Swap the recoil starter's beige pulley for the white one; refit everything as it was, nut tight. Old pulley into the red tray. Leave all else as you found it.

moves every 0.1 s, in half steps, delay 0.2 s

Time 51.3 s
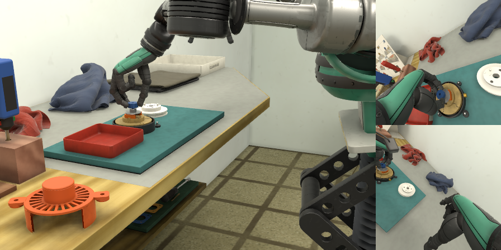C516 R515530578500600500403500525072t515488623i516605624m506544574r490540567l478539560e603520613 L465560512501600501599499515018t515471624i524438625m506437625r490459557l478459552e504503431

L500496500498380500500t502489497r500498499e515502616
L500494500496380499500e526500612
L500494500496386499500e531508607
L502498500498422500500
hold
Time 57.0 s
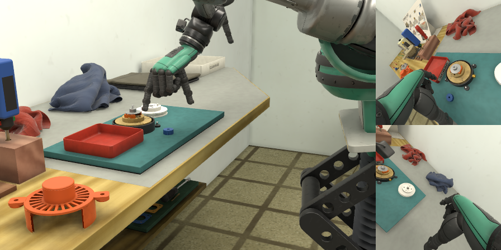C516 R515530578500600500403500525072t515488623i516605624m506544574r490540567l478539560e604520613 L487559503501600500587500550072t515513623i515394624m506457575r490460566l479460559e507489434

L487492505500512500500t500496501i500508502
L475486511500526500500t500491502i500514502
L464482515500534502500t500486501i500517501
L460482514500536502500t500487501i500513500
L458486515500536502500i500511500
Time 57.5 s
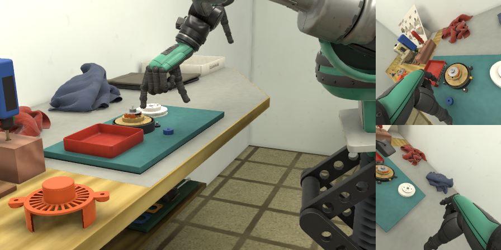C516 R515530578500600500403500525072t515488623i516605624m506544574r490540567l478539560e604520613 L482557505500600499593500537057t515505625i515408626m506457574r490460566l479460559e507488432

L459488518502538500500t500494499i500506500
L459494518502538500500t500491499i500505500
L457496517502538502500t500490500i500504500e502500484
L458504515502538502500t500499500i500505500e499506485
L460510516502538502500t500494500i500511499m500500498r500500498l500500499
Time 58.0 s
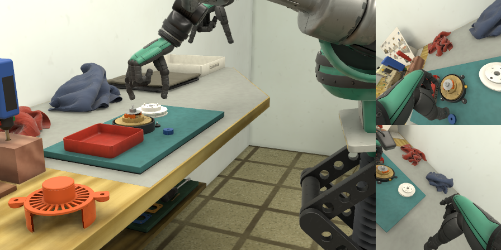C516 R515530578500600500403500525072t515488623i516605624m506544574r490540567l478539560e604520613 L470554510499600499600501501035t515488624i515420625m506457574r490460566l479460559e507489428

L471524512502538500500t500498500i499500500m500499500r500501500l500501500
L480534508502534502500t500495500i500503500r499500500
L489538504500526500500t500499500i500495501m500500501r500500501
L496534501500514500500i500497500
L500528500i500497500
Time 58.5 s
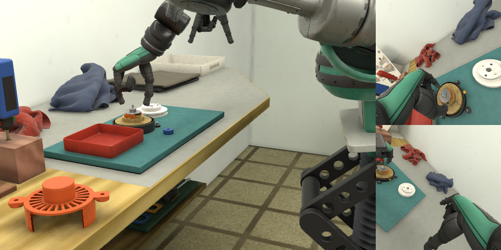C516 R515530578500600500403500525072t515488623i516605624m506544574r490540567l478539560e604519613 L464561513498600500597502474030t515485625i515424625m506456574r490460566l478461559e506494424

L502520500
L502512500502500500500
hold
hold
hold
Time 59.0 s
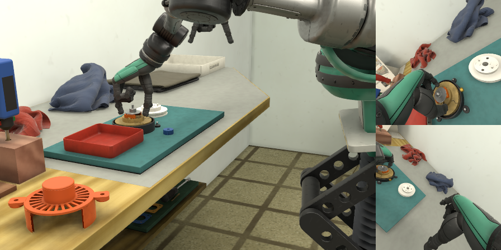C516 R515530578500600500403500525072t515488623i516605624m506544574r490540567l478539560e604519613 L464565513498600500596502472031t515485625i515421625m506457574r490460566l478461559e505496424

hold
L500498500
L498496502498500500500
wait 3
L500500498t500495500i500505500
hold
Lt500495500i500505500
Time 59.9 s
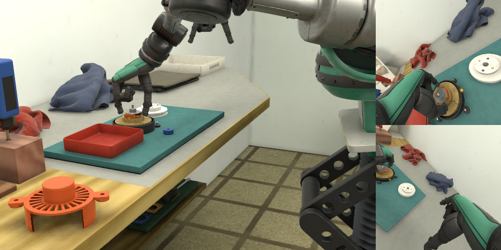C516 R515530578500600500403500525072t515488623i516605624m506544574r490540567l478539560e604520613 L464565513498600500596501472031t515485625i515421625m506457574r490460566l478461559e505496424

Lt500495500i500505500
Li500505500
Lt500496500i500505500
Lt500499500i500501500
Lt500497499i500503499m500500499r500500499l501499499
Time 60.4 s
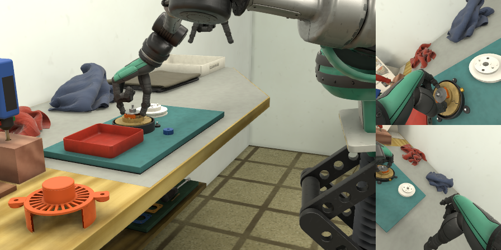C516 R515530578500600500403500525072t515488623i516605624m506544574r490540567l478539560e604519613 L464565513498600500596501472022t515479625i515428626m506457574r490460566l478461559e505496424

L500496500m500500498r500500498
L500492500t500496499i500504499l501499498
L500486500m500500498r500499498e502490500
L500486500l500500499e502490500
L500490500e502492500
L500494500
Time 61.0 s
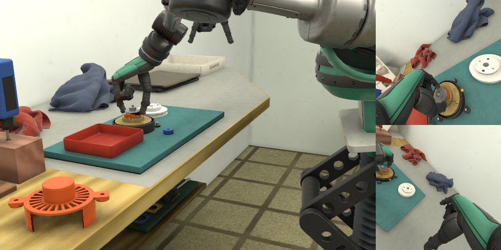C516 R515530578500600500403500525072t515488623i516605624m506544574r490540567l478539560e604520613 L464563513498600500596502472021t515479624i515429625m506457571r490459563l479460557e506495424

hold
hold
hold
R495500493t500503501i500498501 L500490500
R491502486t500508501i500492501 L500480500
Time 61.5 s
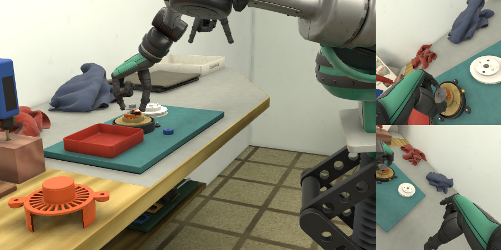C516 R515530578500600500403500525072t515488623i516605624m506544574r490540567l478539560e604520613 L464562513498600500596501472021t515479624i515429625m506457571r490459563l479460557e506494424

R487504483500502500500t500511501i500489501 L500474500
R482504478t500511501i500488501 L500472498
R468508458500504500500t500512500i500487500 L502466492500502500500
R453512434500504502500t500512500i500487500 L500458480500504500500
R441514415502506502500t500511500i500488500 L500452455500508500500
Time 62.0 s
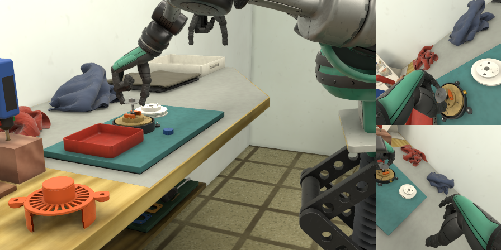C516 R512530574500600500403500526053t515500625i516593625m506544574r490540567l478539560e593526612 L464557513498600500596502472021t515479624i515429625m506457571r490459563l479460557e506492423

R436514408502506502500t500511500i500488500e390508461 L502450429500512498500e525480424
R437514406502506500500t500511500i500495500e402484462 L502454406500514498500
R438516410500506500500i500495500e413472460 L505462397500516500500
R438518410500506502500t500508499i500490499m500500499r500500499l501500499e416476453 L503470392498516500500
R436522410500506502500t500499500i499498500m501500500e421478450 L503480392498516498500
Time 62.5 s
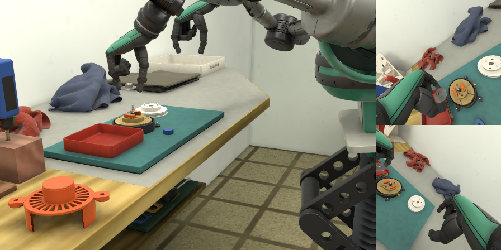C516 R496534553499600501405499531028t515517625i516576625m506544574r490540567l478539560e566527602 L464546497499600500593501463021t515479624i515429625m506457571r490459563l479460557e514488403

R436522412500506502500t500504499i500495499e425478442 L502482392498516498500
R436522412500506502500t500499500i500504500m500500501e431474440 L502484390500516498500
R438528412499506504500e437478435 L504486388500514500500
R439532415499508504500e442488430 L504488388498514500500
R441542417 L504488390498516500500
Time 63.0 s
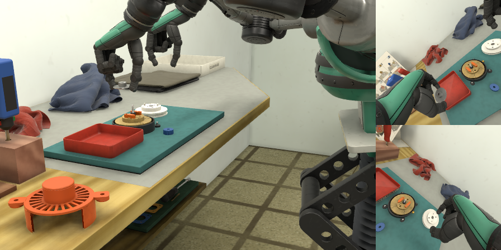C516 R480540531499600501407498536021t515521624i516572625m507544574r490540566l479539559e547520587 L465541469499600500587501451021t515479624i515429625m506457571r490459563l479460557e529496380

R444550422498506502500i499500500 L502488392498516498500
R451560434500506502500 L502490398498514498500
R464566449500506502500 L502490408498512498500
R478558469 L503490431500510500500
R490544488498502502500 L502492455498506500500
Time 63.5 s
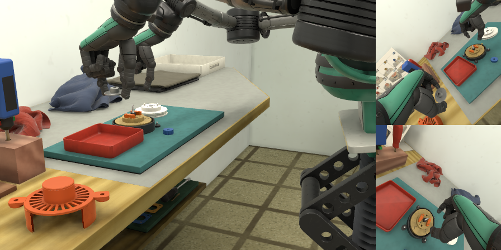C516 R466552511497600502409497541023t515520624i515574625m506544575r490540566l479539559e537522569 L466538442500600500580500440021t515479624i515429625m506457571r490459563l479460557e545505368

R496522499 L502496480498504500500
hold
L500500500
hold
R502500498
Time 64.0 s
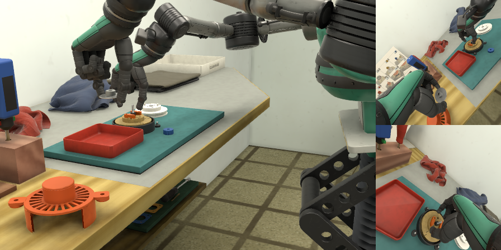C516 R463559509497600501410496543023t515520624i515574625m506544575r490540566l479539559e536525567 L466537434500600500577500437021t515479624i515429625m506457571r490459563l479460557e548507366

R500506502
R498514508
R496520509
R499520506
R500518502
